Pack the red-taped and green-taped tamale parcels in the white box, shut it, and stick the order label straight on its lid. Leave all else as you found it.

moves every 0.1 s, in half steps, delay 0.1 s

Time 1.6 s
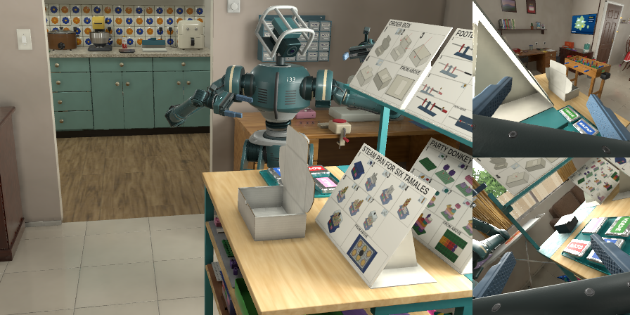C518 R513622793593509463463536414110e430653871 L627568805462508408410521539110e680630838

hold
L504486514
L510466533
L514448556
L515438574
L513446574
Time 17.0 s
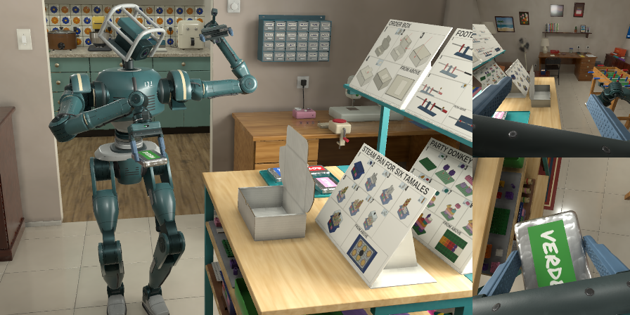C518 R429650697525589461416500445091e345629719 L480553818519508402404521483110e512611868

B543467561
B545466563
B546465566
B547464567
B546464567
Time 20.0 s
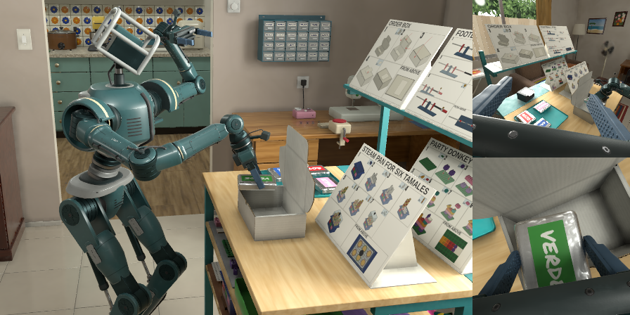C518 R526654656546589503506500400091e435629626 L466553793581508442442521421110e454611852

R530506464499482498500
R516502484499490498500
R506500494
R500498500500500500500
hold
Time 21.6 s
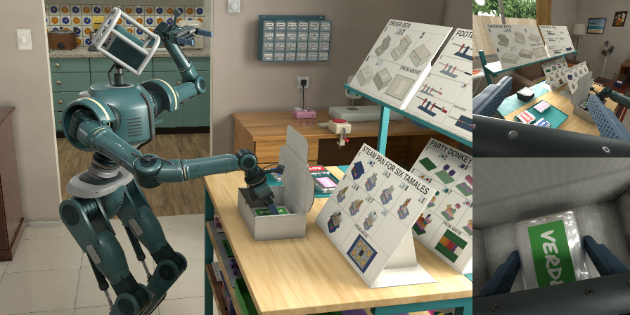C518 R536679649547588509520499402091e437637631 L466553793581508442442521421110e454611852

hold
hold
hold
R500500500500500500519
hold
hold
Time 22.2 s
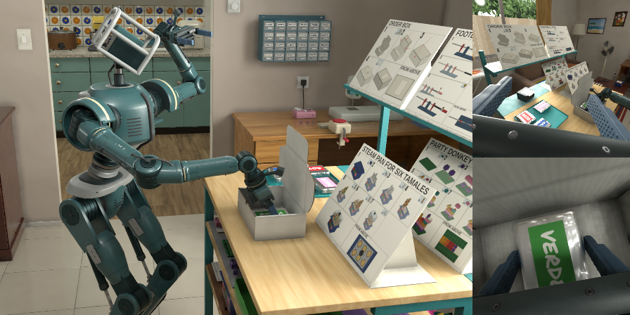C518 R536680649547588509520499402096e437638632 L466553793581508442442521421110e454611852

hold
R500490500 L513508502499498503500
R498470501 L538524506499496505500
R495446499 L568542509496492509500
R489428497 L592560511495488515500
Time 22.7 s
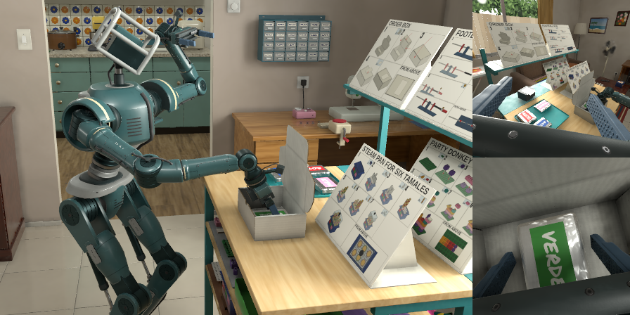C518 R536678649547588509520499402110e437637631 L469555794582509443443519420110e456614851

R478418494 L602570508494486517500
R468418489501504497500 L604576504496486516500
R451428475501508495500 L603580498496484516500
R429444458501512490500 L603584493497484518500
R415456445502516487500e416512431 L600584488497484518500
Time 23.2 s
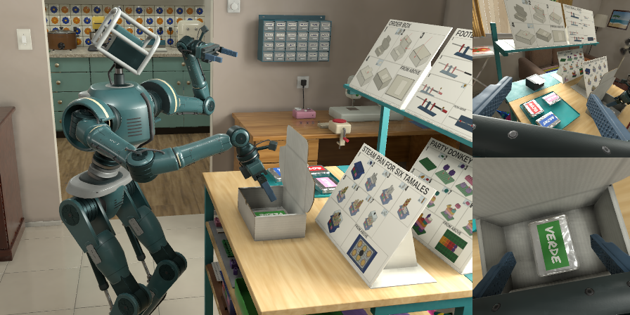C518 R529657646549587508517499401110e432630623 L496573795586518453451507413110e465634843

R408460442501518486500 L598586482498482520500
R415460445501516486500 L596590479498482520500
R422464450502514487500 L593592476499482519500
R440474461502512492500 L588592472499482519500
R455480471501510495500 L586594469499482519500
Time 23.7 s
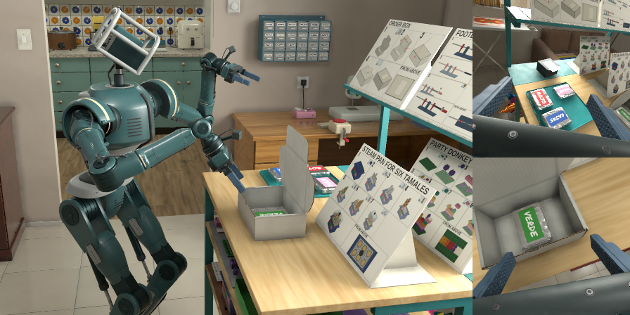C518 R506646632561579500502498400110e409631606 L522596790588533465464497407110e463648838

R473490481501506497500 L585596467499482519500
L580594463499482519500
R499500498 L578596459502482520500
L578598459502482520500
L575600458502480520500
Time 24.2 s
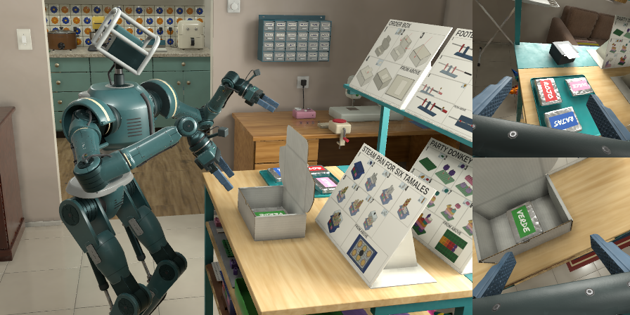C518 R500643628563577497497499400110e401630603 L545622781585549480481492402110e465646837

L571600459503478521500
L568602458504476523500
L566602459506474522500
L561600462506474522500e544510424
L555594468507476519500e543484443
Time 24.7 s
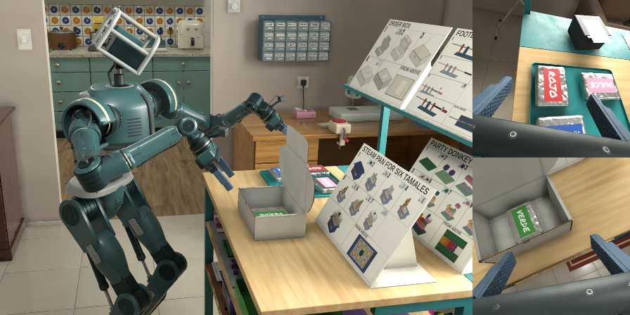C518 R500643628563577497497499400110e402630603 L564649770575566499504494400110e479652819

L545578478507478517500e537476456
L532558488505482513500e528478465
L519534493502488508500e517484478
hold
L503502501
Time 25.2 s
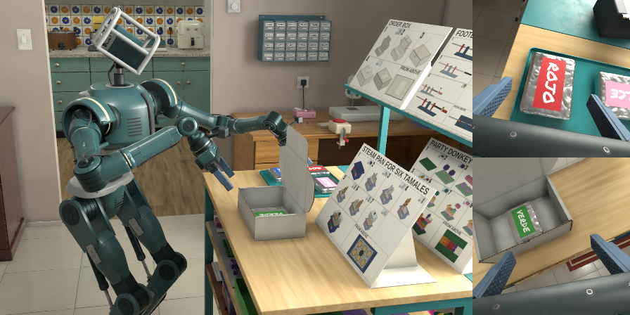C518 R500643628563577497497499400110e402630603 L574667764564575515522500402110e488647807

hold
L501500502
hold
hold
L501500502
hold
L501500502
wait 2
L519518505e505488501
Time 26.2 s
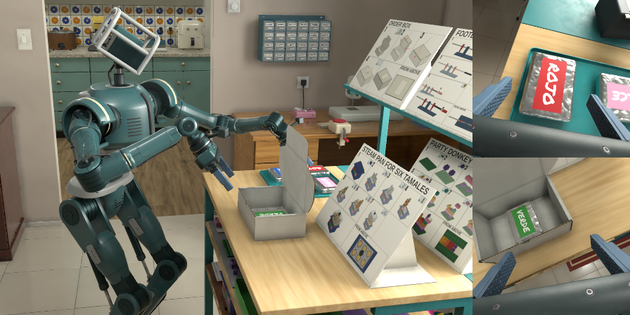C518 R500643628563577497497499400110e402630603 L575668765564575515522500403110e488647807

L537536508e510484494
L543544510e511484491
L536546507e510494485
L526542505e505500488
L515536503500500500500
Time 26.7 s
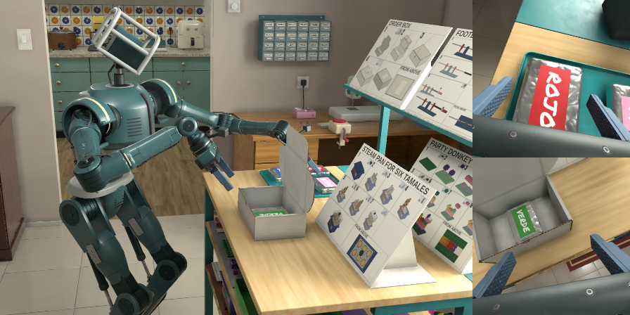C518 R500643628563577497497499400110e402630603 L584677767564576515523500403110e490644805

L507520500
hold
hold
hold
L500504500498500501497
hold
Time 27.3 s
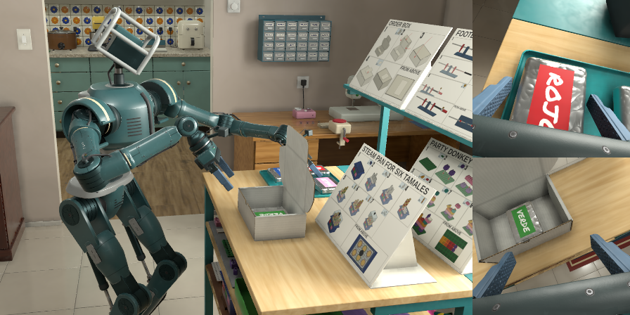C518 R500643628563577498497499400110e401630603 L585681767564575516523501403110e490645804

hold
L499504498498500501497
hold
L501502497498500501497
hold
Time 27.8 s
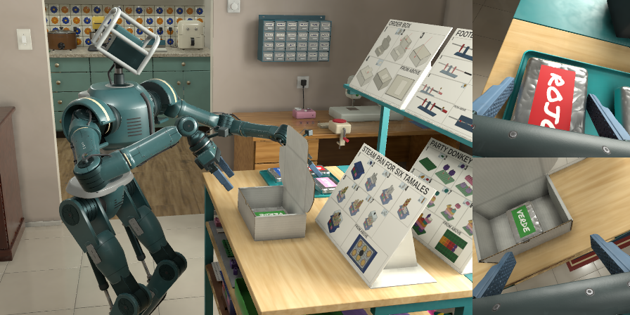C518 R500643628563577497497499400110e402630603 L585680768564576516523501403102e490645804

L500504496499500498497
hold
L499504498498502501497
hold
L500502500498500501497
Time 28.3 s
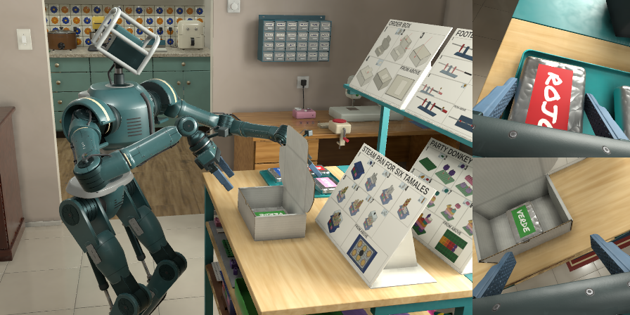C518 R500643628563577497497499400110e401630603 L585681767564575515523501403096e490645804

hold
L500502500500500500497
hold
L500502500
L500500500498500501497
hold
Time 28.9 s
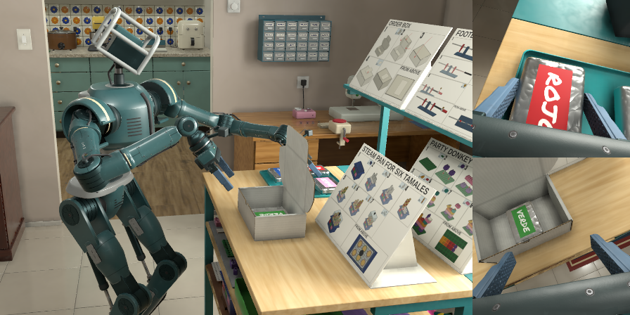C518 R500643628563577497497499400110e401630603 L585681767564575515523500403092e490645804

L500490500
L500476500
L501454497
L500436496
L490432478500512500500
